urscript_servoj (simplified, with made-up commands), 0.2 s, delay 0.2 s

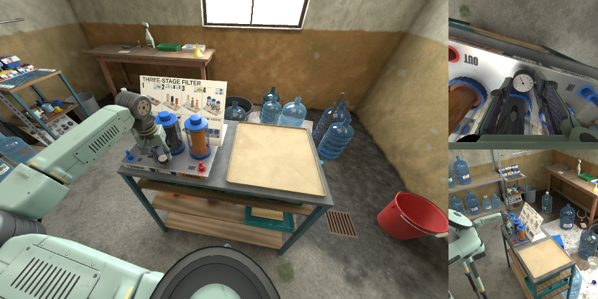R joints -75 95 82 104 84 90 153, 706 182 79, 11 -4 -99, 4 100 -4, 41. Torso joints 584. Camera 237 -10 556, 70 -9 -70, -12 -99 0
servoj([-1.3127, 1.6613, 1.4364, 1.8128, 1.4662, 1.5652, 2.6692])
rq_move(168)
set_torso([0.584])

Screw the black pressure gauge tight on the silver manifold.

servoj([-1.3084, 1.6706, 1.4438, 1.8143, 1.4682, 1.5650, 2.6039])
rq_move(144)
